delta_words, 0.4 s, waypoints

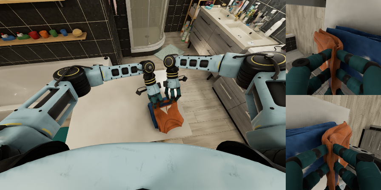R 178 509 259, 13 77 -62, 27 -63 -73, 3, tips 18 -15 129, 19 4 131, -19 6 132, -19 -13 131. L 82 509 226, 30 77 -56, -26 63 73, 2, tips 18 11 129, 19 -7 132, -19 -8 129, -19 10 128. Base. Head 0 60. Camera 656, 0 87 50, 100 0 0

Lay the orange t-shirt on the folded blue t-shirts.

R left 8 down 17 away 20 tipnear 1 tipright 1 close 2t500527485i500461467m500458464r500541470 L left 8 down 16 away 20 tipnear 1 close 2t501474484i500541465m500533476r500468478 B500500500
